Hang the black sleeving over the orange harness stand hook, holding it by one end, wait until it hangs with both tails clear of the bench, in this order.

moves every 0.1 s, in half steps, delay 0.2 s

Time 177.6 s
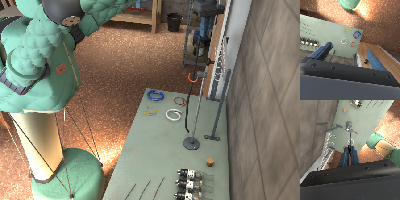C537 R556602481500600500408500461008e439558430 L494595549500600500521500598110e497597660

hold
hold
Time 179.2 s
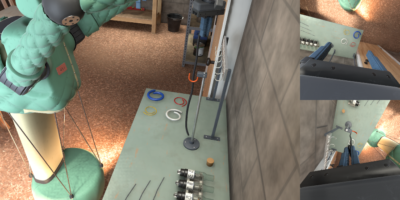C537 R556602481500600500406500465008e439558430 L494595549500600500522500598110e497596660

hold
hold
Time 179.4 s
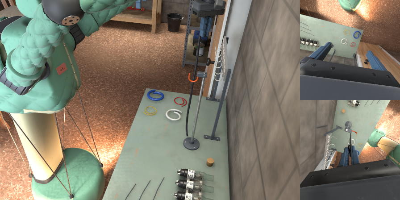C537 R556602481500600500406500465008e439558430 L494595549500600500522500598110e497596660

hold
hold
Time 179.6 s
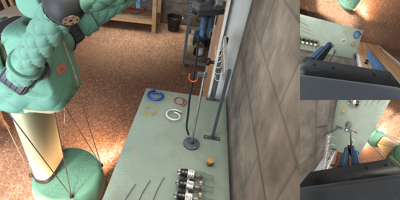C537 R556602481500600500406500465008e439558430 L494595549500600500522500598110e497596660

hold
hold
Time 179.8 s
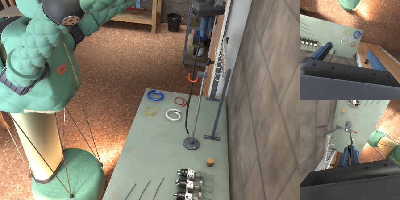C537 R556602481500600500406500465008e439558430 L494595549500600500522500598110e497596660

hold
hold
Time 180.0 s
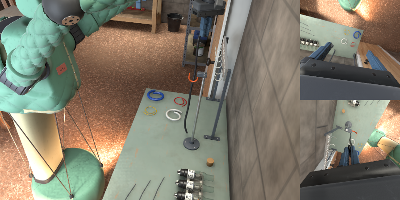C537 R556602481500600500406500465008e439558430 L494595549500600500522500598110e497596660

hold
hold
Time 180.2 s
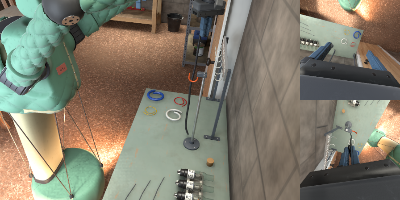C537 R556602481500600500406500465008e439558430 L494595549500600500522500598110e497596660

hold
hold
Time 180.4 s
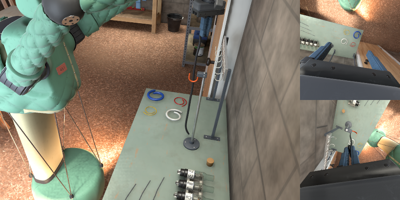C537 R556602481500600500406500465008e439558430 L494595549500600500522500598110e497596660

hold
hold
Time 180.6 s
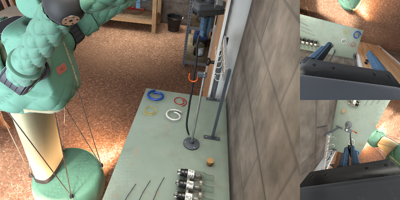C537 R556602481500600500406500465008e439558430 L494595549500600500522500598110e497596660

hold
hold
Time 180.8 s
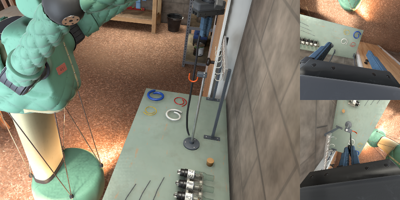C537 R556602481500600500406500465008e439558430 L494595549500600500522500598110e497596660

hold
hold
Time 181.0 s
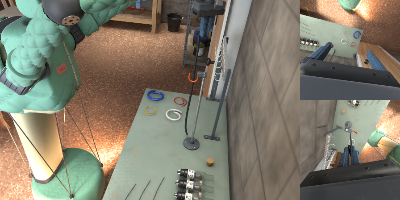C537 R556602481500600500406500465008e439558430 L494595549500600500522500598110e497596660

hold
hold
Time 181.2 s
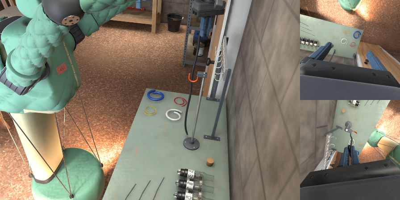C537 R556602481500600500406500465008e439558430 L494595549500600500522500598110e497596660

hold
hold
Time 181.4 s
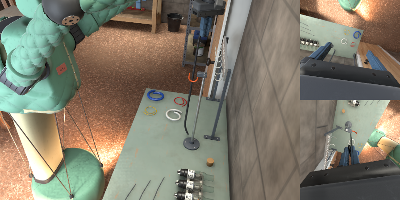C537 R556602481500600500406500465008e439558430 L494595549500600500522500598110e497596660

hold
hold
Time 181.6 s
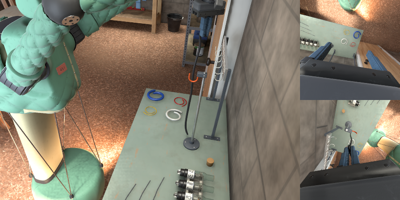C537 R556602481500600500406500465008e439558430 L494595549500600500522500598110e497596660

hold
hold
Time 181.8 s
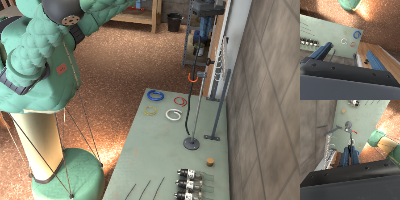C537 R556602481500600500406500465008e439558430 L494595549500600500522500598110e497596660

hold
hold
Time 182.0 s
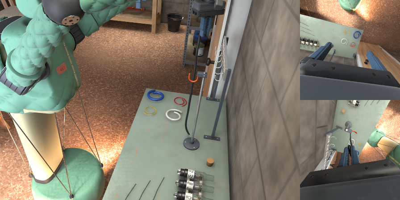C537 R556602481500600500406500465008e439558430 L494595549500600500522500598110e497596660

hold
hold
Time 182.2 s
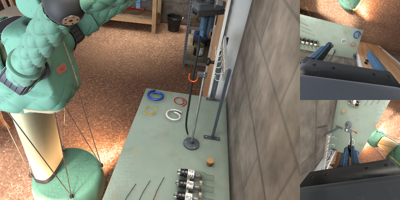C537 R556602481500600500406500465008e439558430 L494595549500600500522500598110e497596660

hold
hold
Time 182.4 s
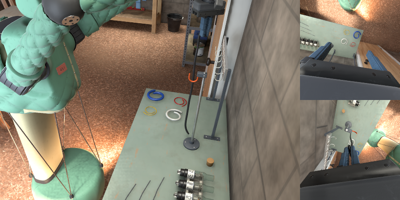C537 R556602481500600500406500465008e439558430 L494595549500600500522500598110e497596660

hold
hold
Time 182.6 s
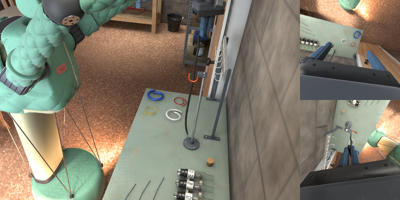C537 R556602481500600500406500465008e439558430 L494595549500600500522500598110e497596660

hold
hold
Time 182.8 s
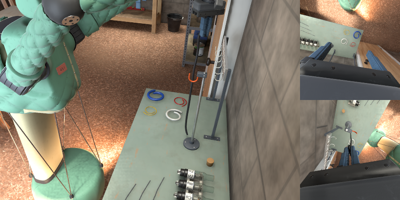C537 R556602481500600500406500465008e439558430 L494595549500600500522500598110e497596660

R492496485
R486494468
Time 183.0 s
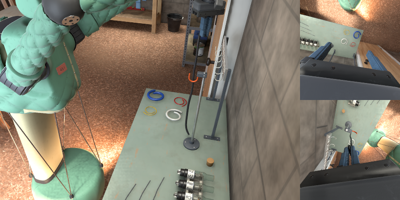C537 R556602481500600500406500465008e439558430 L494595549500600500522500598110e497596660

R481496447
R479498433498500500500
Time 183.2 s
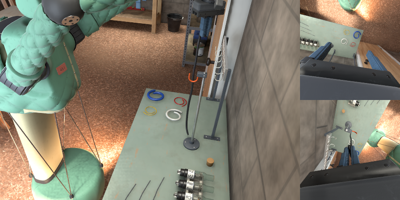C537 R555602479500600500406500465008e438558428 L494595549500600500522500598110e497596660

R479504423492500502500
R476512421486500503500e496508483
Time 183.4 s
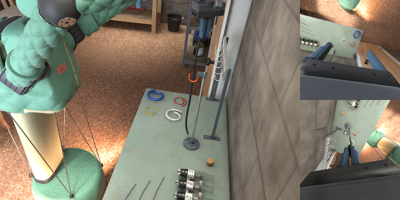C537 R554602473500600500406500465008e435558423 L494595549500600500522500598110e497596660

R475522418481500505500e502518475
R476532413475500506500e508528467
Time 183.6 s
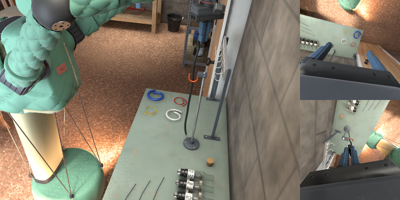C537 R552602467499600498406498465008e434559422 L494595549500600500521500598110e497596660

R477548407471500507500e510526473
R476558411467500508500e507516486
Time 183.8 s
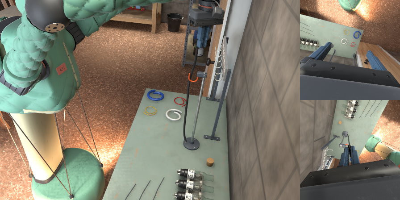C537 R550604459498600491407495465008e431559419 L494595549500600500522500598110e497596660

R473570418465500507500e510518489
R474578428467500506500e520536474
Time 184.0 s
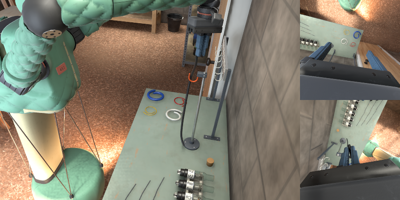C537 R547611447494597478407487466008e430561413 L494595549500600500522500598110e497597660

R474586438471500507500e526542471
R474590447475500506500
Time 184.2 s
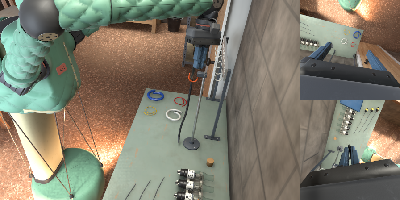C537 R545617440492595469407482468008e429562412 L494595549500600500522500598110e497597660

R472596453483500504500e523548468
R471598460492500502500e520566448
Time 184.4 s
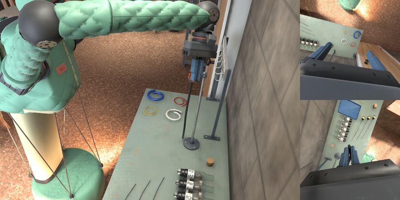C537 R543626433490591459408476470008e430565408 L494594549500600500522500598110e497596660

R475598465502500500500e516568447
R477604473510500498500e514578441
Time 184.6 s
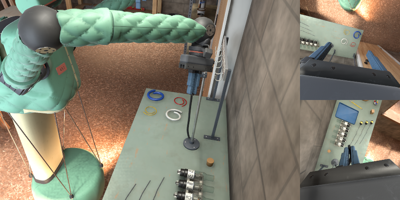C537 R539639427488587452408472472008e430572401 L494595549500600500522500598110e497597660

R482602486521500495500e507594430
R484604496531500492500e502604425
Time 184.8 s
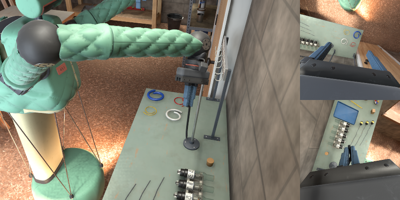C537 R537650424489588453408473471008e430579395 L494595549500600500521500598110e497597660

R491600506535500491500e503614429
R494606518537500491500e505612439
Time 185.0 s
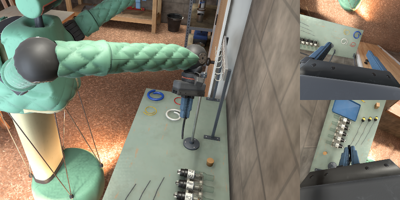C537 R536662423490592461408477469008e428589386 L494595549500600500522500598110e497597660

R501604529537500491500
R506600540537500491500
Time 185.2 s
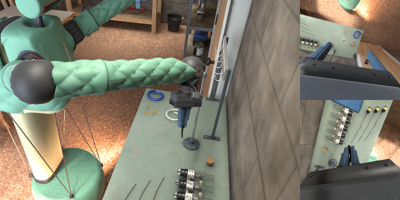C537 R535673423493596473407484467008e427601379 L494594549500600500521500598110e497597660

R511596553537500491500
R514592563537500491500e524570488
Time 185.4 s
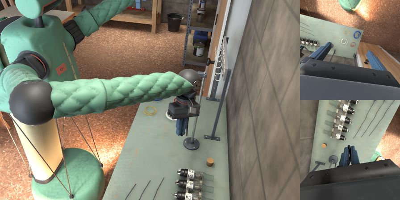C537 R535684426496599486407492465008e427609375 L494595548500600500522500598110e497596660

R516584572535500491500
R517568576531500492500
